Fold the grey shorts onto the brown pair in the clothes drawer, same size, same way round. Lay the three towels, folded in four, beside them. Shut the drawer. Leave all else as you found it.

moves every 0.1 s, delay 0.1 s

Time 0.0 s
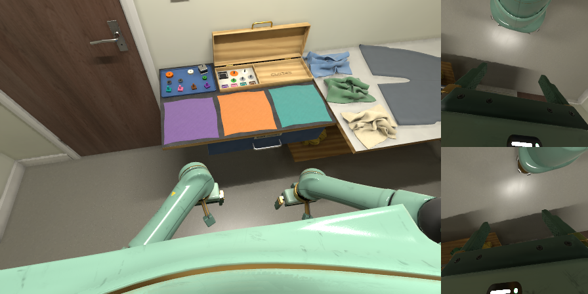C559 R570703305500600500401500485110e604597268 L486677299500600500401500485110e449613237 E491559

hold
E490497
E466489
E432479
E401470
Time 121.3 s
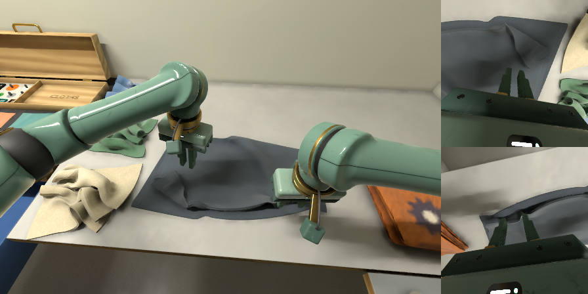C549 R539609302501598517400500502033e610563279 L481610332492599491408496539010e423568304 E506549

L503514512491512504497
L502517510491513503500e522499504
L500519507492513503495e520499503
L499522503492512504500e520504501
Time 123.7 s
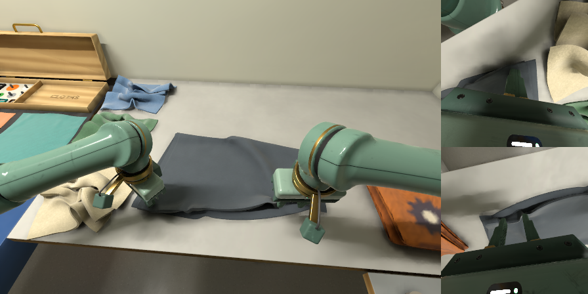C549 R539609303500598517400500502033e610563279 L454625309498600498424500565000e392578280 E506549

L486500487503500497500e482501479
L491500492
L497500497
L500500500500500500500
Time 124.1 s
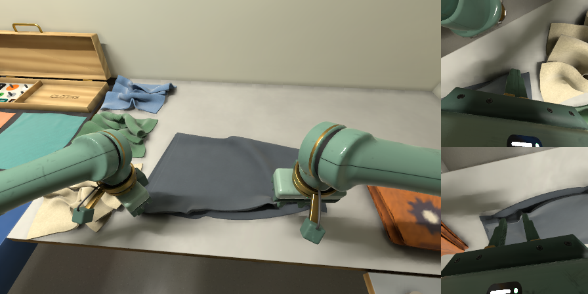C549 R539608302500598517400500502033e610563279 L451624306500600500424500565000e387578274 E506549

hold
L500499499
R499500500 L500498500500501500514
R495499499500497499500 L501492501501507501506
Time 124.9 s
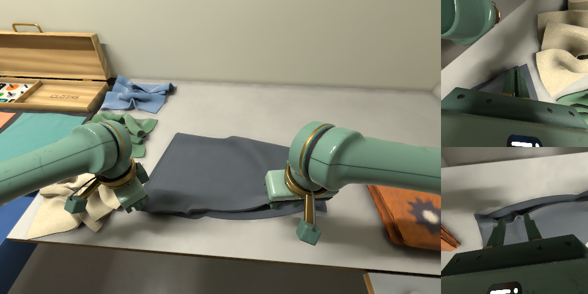C549 R534608302500599516400502490038e605563283 L452618308497600502442497581006e388574279 E506549

R488498499500491498500 L504486510501518502504
R489499498499491498500 L505487511501518502500
R488499498499491499500 L507487512501517502500
R489499499500491499500e489505504 L507489514501517502500e512500511
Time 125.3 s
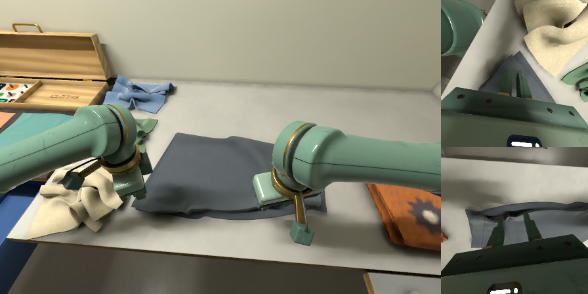C549 R529608301500599516403504477038e601562286 L455612313495600504465494594010e392572284 E506549

R489500499500491499504 L508490515501518502504e513501511
R488501499499491499500 L509491515501518502500e513500511
R489500499499491499500 L510491516502517502500
R489500499500491499500 L510491517502517502500
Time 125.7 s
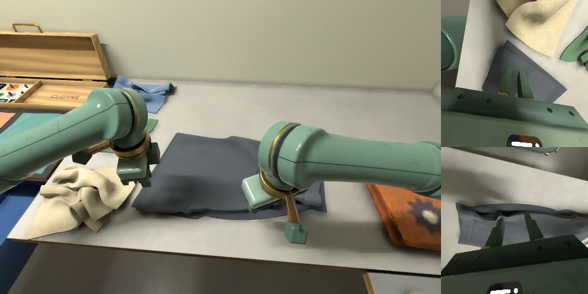C549 R524608301500599515407505464042e596564288 L458608320494600507492492599014e397572289 E506549

R489501499500491498500 L511493517502517502504e513495512
R489501500500491498500 L511494518502518502500e513496512
R490501500499491499500 L512495519501518502503e515498511
R490501500499492499500 L513496519501517502500e516500510
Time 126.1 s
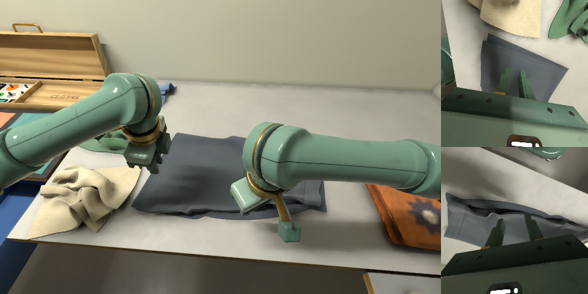C549 R520609301500599514413507451042e591565290 L463606328493599511519491598021e404571294 E506549

R490501500500492499504 L514496519502517502500e516500509
R490501499500491499500 L514497519502518502500
R491501500500491499500 L515497519502518502504
R491502500499491499500 L516498519502517501500e519504507
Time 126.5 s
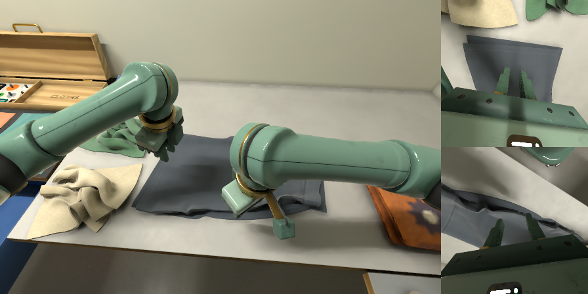C549 R515609301500599514421509439046e587567291 L470604338493599515548490587025e412572298 E506549

R490503500499491499500 L516500519502517501503e518502507
R490503500500491499500 L517500519502518502500
R491502501500491498500 L517500519502518502500
R492502501500491498500 L518502518502517501500
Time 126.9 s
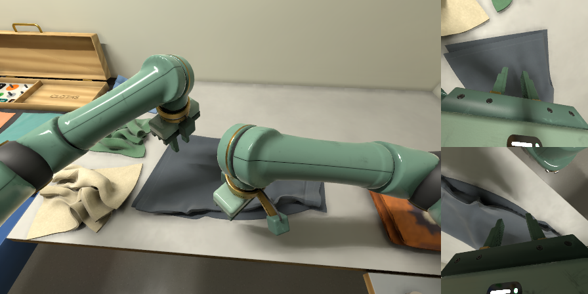C549 R511611302501599513430509430046e582568292 L477604345494598518567491574028e420573301 E506549

R491503501500491499504 L519503518502517501504
R491504500499491499500 L519503517502518502500
R492503501499491499500 L519504516502518502500
R492503501500491499500e491508498 L519505515502517502500
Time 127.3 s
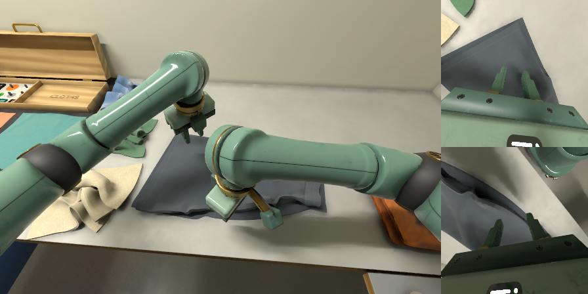C549 R507612302501599512442510419050e578570292 L486606354497598521586492550032e431576302 E506549

R491504501500492499500e490509498 L520505514502517502505
R492504501500492499500e490507499 L521505513502518501500
R492504501500491499500e491506499 L521506513502518501500
R492504501499491499500e491506498 L521507512502517501500
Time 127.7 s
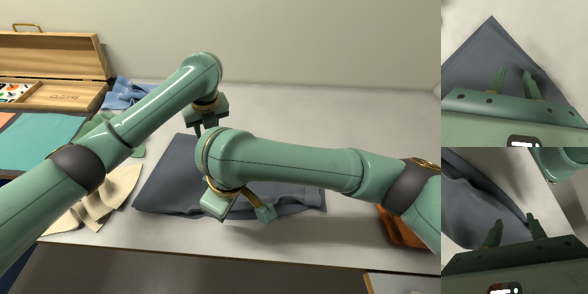C549 R503614303501599511453510412050e574573291 L495609360499597523597495526037e441576302 E506549

R493505501499491498505 L522507510502517502505
R493505502500491498500 L522508508502517502500
R493505502500491499497 L522509507502518501500
R493505502500491499500 L523509505502518501500
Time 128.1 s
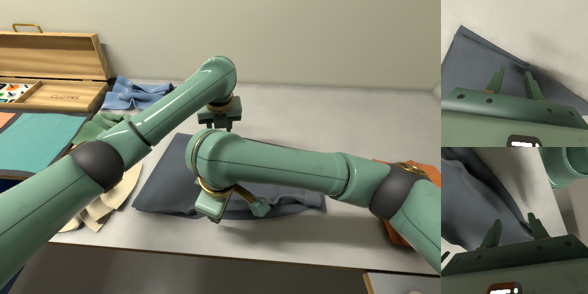C549 R501617304502599511464510407052e570576291 L503613363502597524600497502042e449575303 E506549

R493506502500491499500 L523510503502517501504
R493506502500491499500 L523510502502517501500
R494505502500492499500 L522510501502517501500
R496503501500495499500 L514506499501510500500
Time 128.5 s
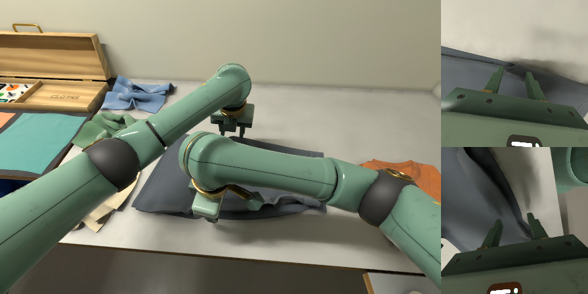C549 R498619305502599510477511403052e567578290 L513617364506597524597500476046e456573303 E506549

R499501500500499500504 L505501499501503500500
R500499499500500500500
L500500500
hold
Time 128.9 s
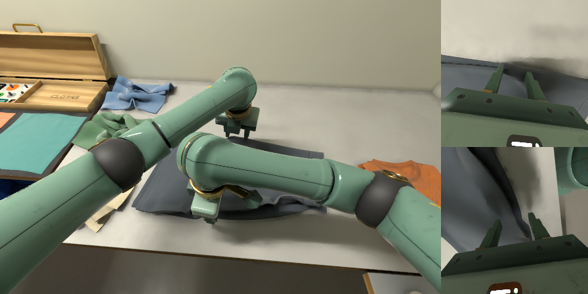C549 R497619305503599510478510403056e567578290 L514618364506597525596500474046e457573302 E506549

R500500500
hold
R500500500500500500503 L500499499
hold
R500500499500500500494 L500500499
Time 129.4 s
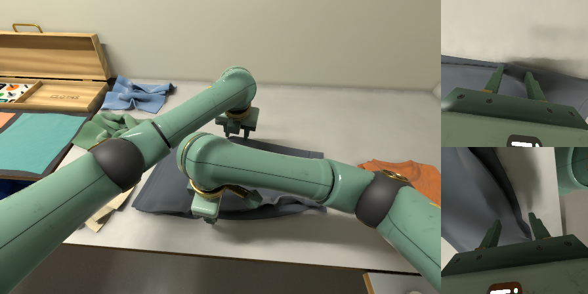C549 R497620305503599510478510403059e567578290 L514618364506597525597500474046e457573302 E506549

R500504499 L500504500
R500509500 L500509500
R500511500e499512493 L500511499
R500511500 L500511499
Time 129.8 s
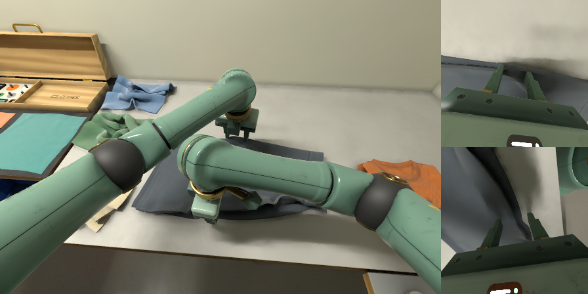C549 R497622305503599510478510403053e566581288 L514620365506597525596500474046e457574302 E506549

R500511500 L500511499
R500510500 L500510499
L500506500
L499503500
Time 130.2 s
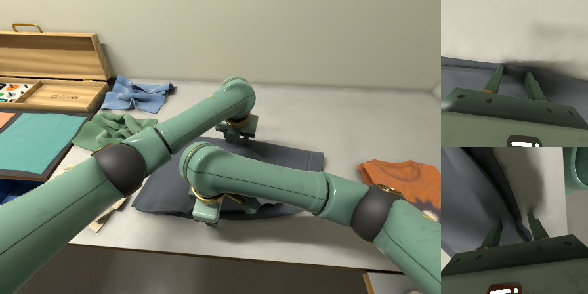C549 R497627305503599510478510403053e566584286 L514625364507597525596500474046e458575301 E506549

R500501499
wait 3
R499502500
hold
hold
R500502501501500500494 L499502500500500500495
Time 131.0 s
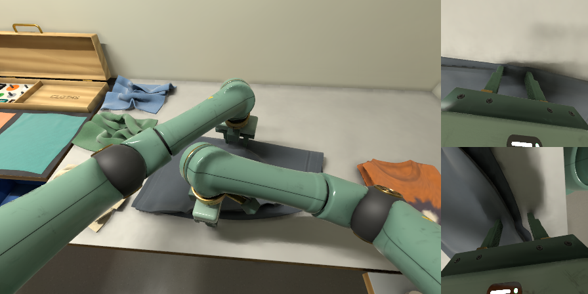C549 R497627305502599510478510403053e566584286 L514625364507597525596500474046e457575301 E506549

R501501502502500500489 L499502500500500500490
R501501503
R501501504502501499494 L500502500499500500494
R501501505503501499500
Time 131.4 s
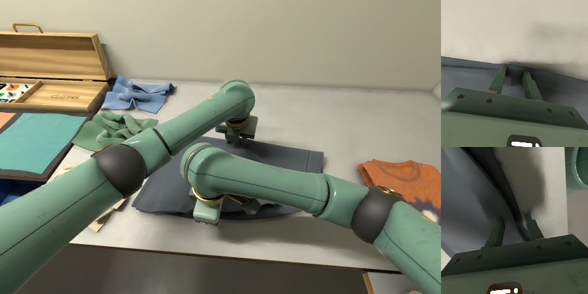C549 R498627306503599511478511403037e566584286 L514625365507597525596500474031e457575301 E506549

R501501505503500499493 L499502500500500500495
R501501505503500499500
R501501505503500499494 L499502500500500500494
R501501505503501500500
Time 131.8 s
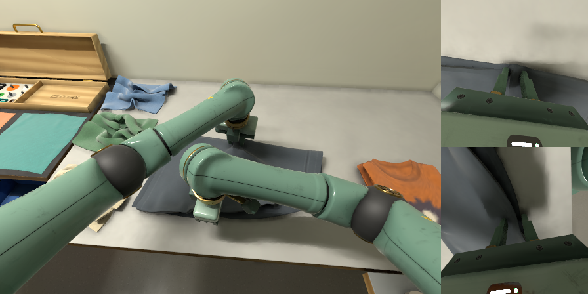C549 R498627308504599515479515403025e566584286 L514625365507596525596500474021e457576301 E506549

R501501505504501500494 L500502501500500500494
R501501505504500499500
R501501504504500499494 L499502500499500501495
R501501504504500499500
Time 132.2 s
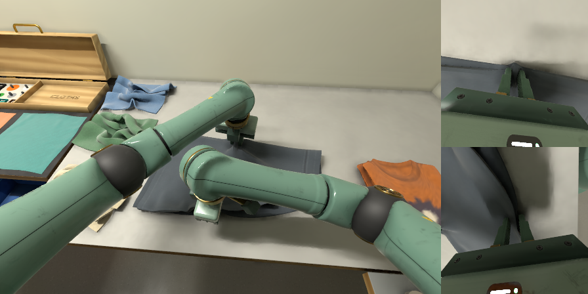C549 R498627309504598520478520404014e567584286 L514625365507597525596500473012e458575301 E506549

R501501504504500499495 L499501500500500500495
R501501505504500499500
R501501503503500499500
hold
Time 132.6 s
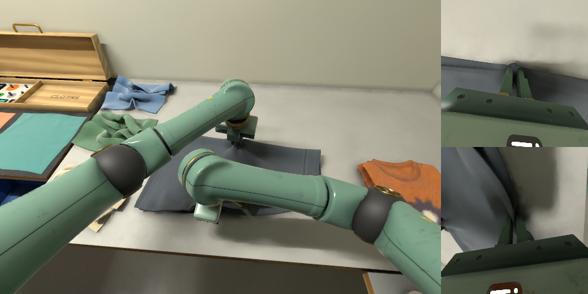C549 R499627310505597524479525406009e566584286 L514625364507597525596500473010e457576301 E506549

R501501502
hold
R500501501501500500495 L499502500500500500495
R500501501
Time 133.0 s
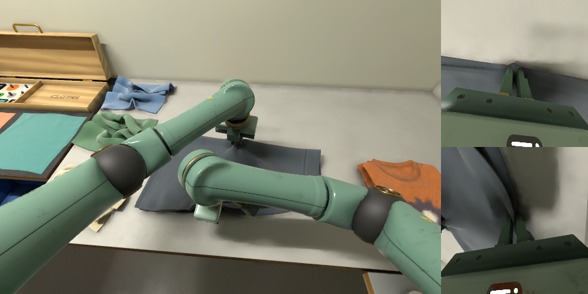C549 R499627311505597525479526406007e566584286 L514625364507596525596500473008e457576301 E506549

hold
hold
hold
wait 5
R500495498 L499495499
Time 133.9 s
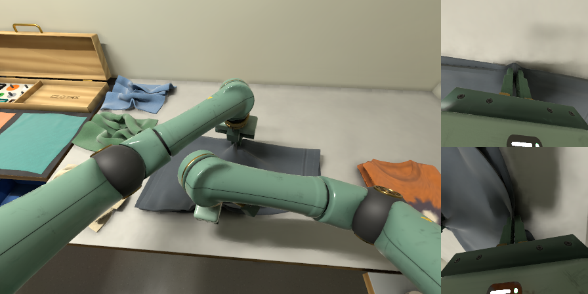C549 R499626311505596526479527406004e566584286 L514625364508596525596500473008e457576301 E506549

R500488497 L499488498
R500484496 L499483497
R500483495e499490506 L499482497
R499483495e498490506 L499483497
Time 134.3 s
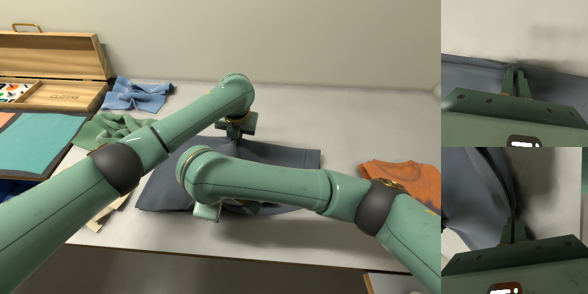C549 R499621309505596526479526406004e567581288 L514619363507596525596500473008e456575302 E506549

R499483496 L498483497
R499483496 L498483497
R499483495 L499483497
R500483495 L499483496
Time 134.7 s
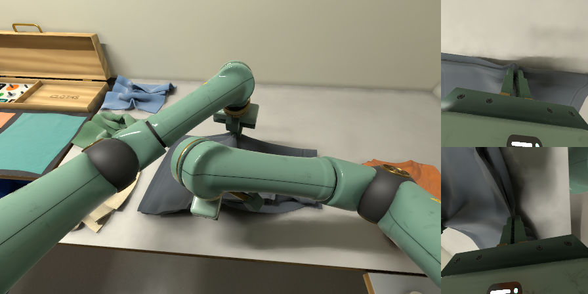C549 R498613308506596526479526406004e567574292 L513612362507596525596500473008e454573303 E506549

R500484496 L499484496
R499490497 L500490498
L500496499
hold
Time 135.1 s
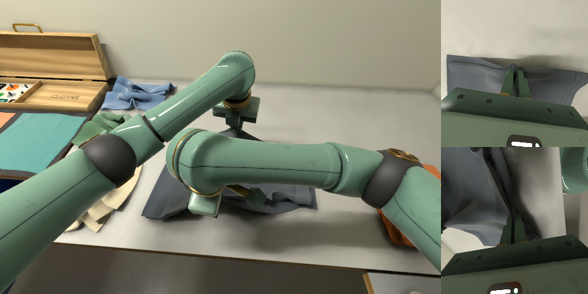C549 R498609306506597526479526406004e566570294 L513607361507597525596500473008e454572304 E506549

hold
hold
R503490496500499500500 L497494498500496501500
R506481493500498500500e506485505 L493487497499493501500
R507479492500496500500e507484505 L492483496499492500500
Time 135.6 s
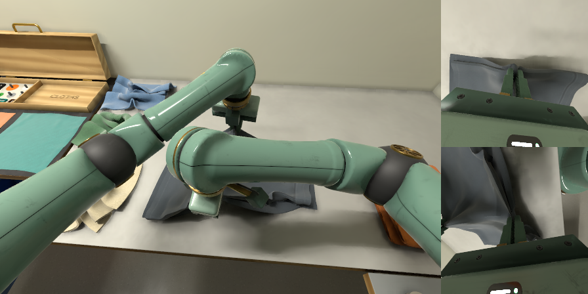C549 R499605305505596526480526406004e568567295 L511605361505597525598500478008e453571304 E506549

R507481492500494499500e507485505 L492482496500493500500
R507482493499493499500 L493482496500493500500
R506481493499493500500 L493481496499493500500
R506481494500493500500 L493481496499493501500
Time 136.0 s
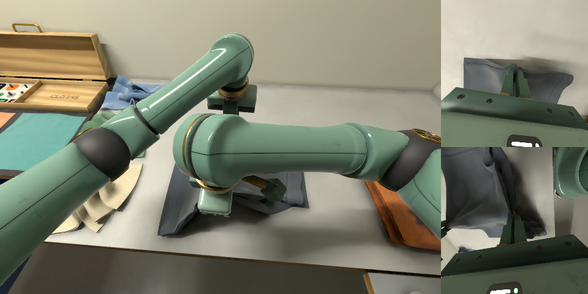C549 R502597302503597526490526404004e571560297 L508597359503597525599499489008e451569305 E506549

R506482494500493500500 L493481496500493501500
R506482493500493500500 L493481495500493500500
R506483494500494499500 L493483495499494500500e497492503
R504489496 L496489497
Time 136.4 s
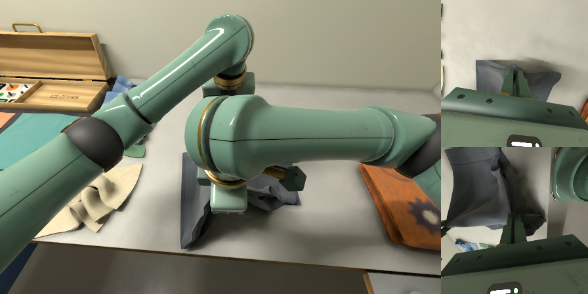C549 R505590300500596526499526404004e574554298 L505590357500597525600500500008e449565307 E506549

L499496498
R500499500500499500500
hold
hold
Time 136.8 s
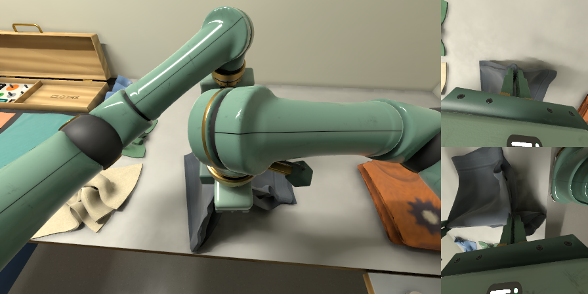C549 R505589300500596526501526404004e575553298 L505589357500597524600500500008e449564307 E506549

hold
R500497499e501491500 L500496500
R500491498e504470500 L500490499e496484501
R500484498e506453498 L500483498501499500500e494473500
R500478498e506446495 L499477498e495468498
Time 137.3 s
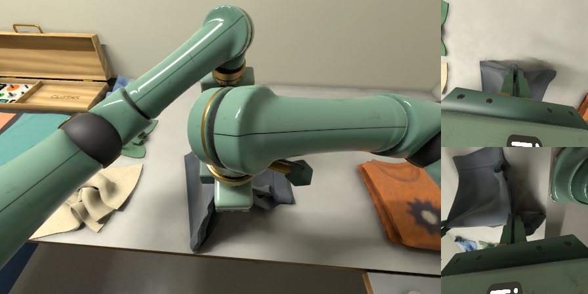C549 R506588300500596527501527404004e576543298 L505588357500597524600500500008e448560308 E506549

R500473499e504445493 L499473499e498466497
R500475499e503453492 L500475500e499469496
R500477500e502461492 L500478500e500473495
R500479499e501466492 L500479499e501475495
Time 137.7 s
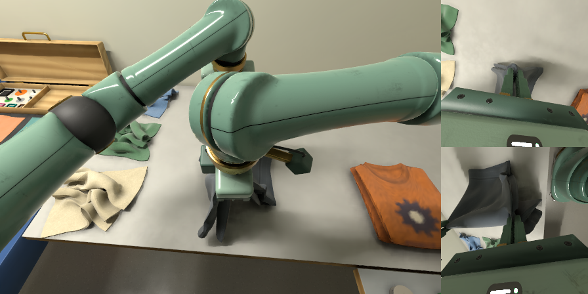C549 R506587304500596526501526404004e578531299 L505586361500597525600500501008e448555310 E506549

R500479499e501467493 L500479499e501476495
R500480499e500470493 L500480499e502477495
R500480500e500471493 L500480500e502477495
R500480499e500471493 L500480500e502477495
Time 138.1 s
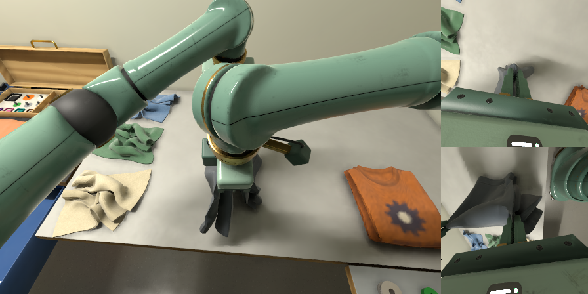C549 R506587307500596526501526404004e578527299 L506586364500597524600500501008e449554311 E506549

R500479499e500470493 L500480500e502477495
R500479499e499470493 L500480499e502477495
R500479499e499469493 L500479499e502477495
R500479499e499468493 L500479499e503477495
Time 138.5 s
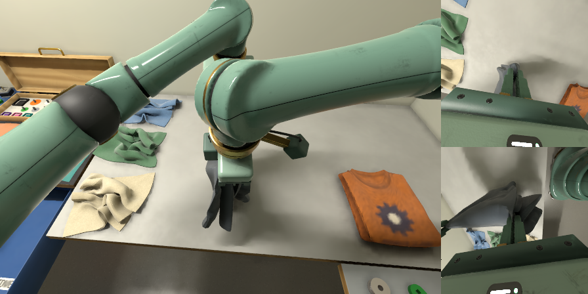C549 R506587310500596526501526404004e578522299 L506587367500597524600500501008e450553312 E506549

R500480500e498469493 L500481499e503478495
R500485500e498472494 L500486500e503481495
R500491500e498479496 L500492500e502488497
Re499490498
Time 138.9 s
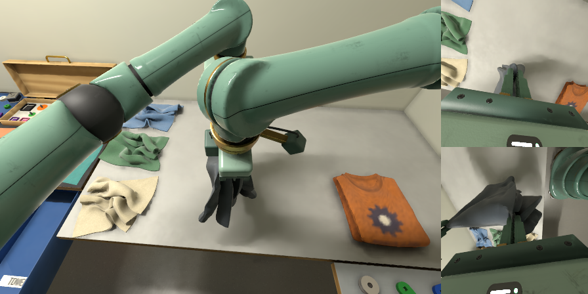C549 R507589313500596526501526404004e578520299 L506589370500597524600500501008e452554313 E506549

hold
hold
hold
hold
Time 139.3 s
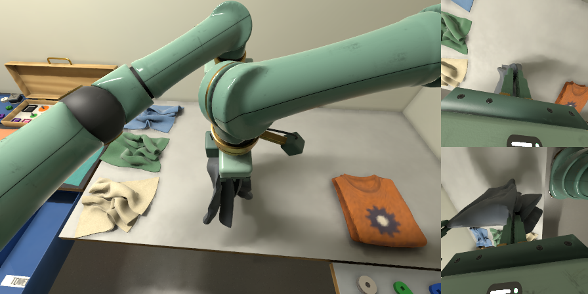C549 R507590313500596526501526404004e578520299 L506590370500597524600500501008e452555313 E506549

hold
R506499497499494500500 L494498497499495500500
R513499494499488500500 L489498493498488500500
R516499493500486500500 L487499491498485500500
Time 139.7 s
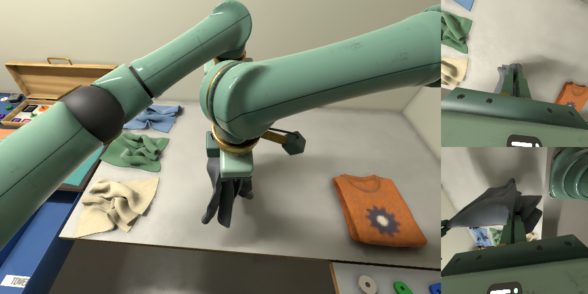C549 R509590312498597526507526404004e582521298 L504590369499597524600500506008e450554313 E506549

R516499494500485500500 L487499490498485500500
R515499496500485500500 L486499489498485500500
R515499497500485500500 L487498489498485500500
R515499497500485499500 L487498488497485500500
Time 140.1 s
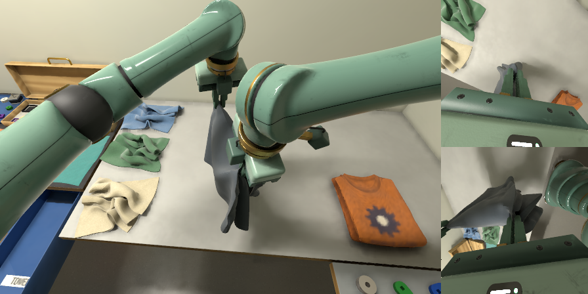C549 R515590311492597525528526407004e593526296 L499590365494598520596500529007e444554313 E506549

R515499497500485499500 L487498487497485500500
R515500498500486500500 L487499486498485500500
R514499500500486500500 L487499486498485499500
R514499501499485500500 L488499485498485499500
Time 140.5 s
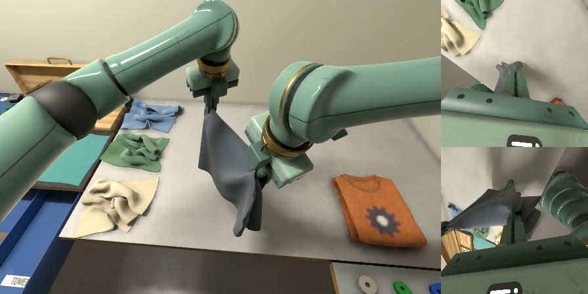C549 R522590310487596523547526416004e602530292 L493590360491598516587500549004e438552314 E506549

R513499501499485499500 L489498484498485499500
R513499501500485500500 L490498483498485499500
R512499501500485500500 L490498483498485499500
R512499502500485500500 L490499482498484499500
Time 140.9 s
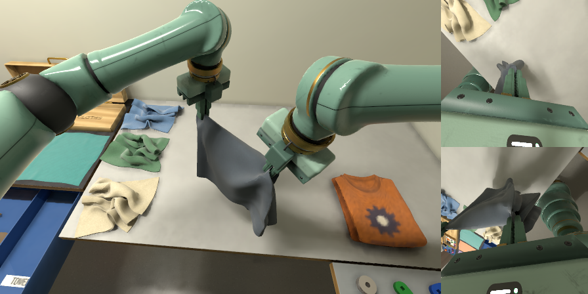C549 R528589311482597519565526429004e609534287 L489589353490599511574500567004e431549313 E506549

R511499504500485500500 L491499482498484499500
R510499504500485500500 L491499481498485499500
R510499504500485499500 L492498481498485498500
R510499505500486499500 L493498480498485498500
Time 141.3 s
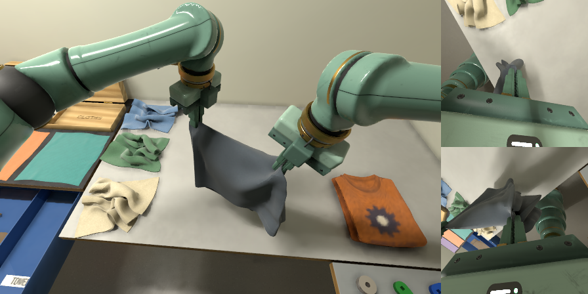C549 R533589313478597513581526448004e614537284 L485589344491599507555500584004e424546312 E506549

R509499506500486500500 L493498480499485499500
R508499506500485500500 L494499479499484499500
R507499506500485500500 L495499479498485498500
R506499506501485500500 L496498479499485498500e489496497
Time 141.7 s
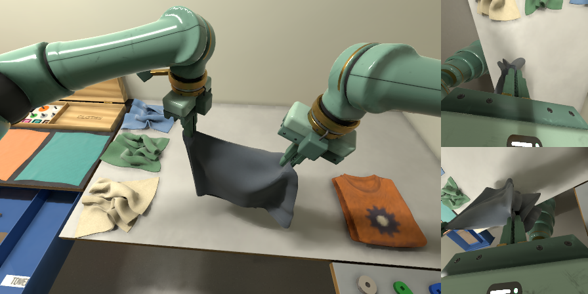C549 R536589316476597509590526464004e616540282 L483589336492600504537500593004e418542311 E506549

R505499506501485500500 L496498479499485499500
R505499507500485499500 L497499478499485498500
R504499507500486499500 L498499479499486498500
R502499504500492500500 L499499487499491499500
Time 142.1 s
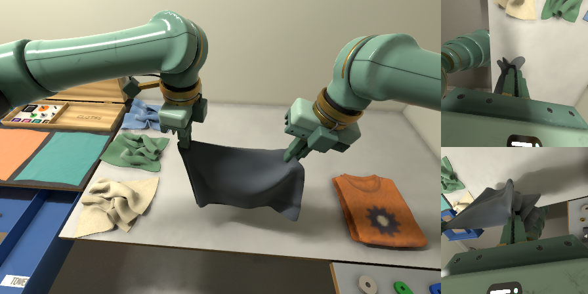C549 R538589319474597503596526486004e615542282 L481589327494600501516499599004e414540310 E506549

L499499495
hold
hold
hold
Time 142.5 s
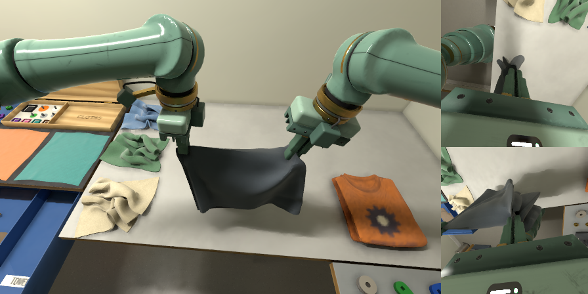C549 R538589319474596502596526490004e615542282 L481589325495600500510500599004e414540310 E506549

hold
hold
hold
hold
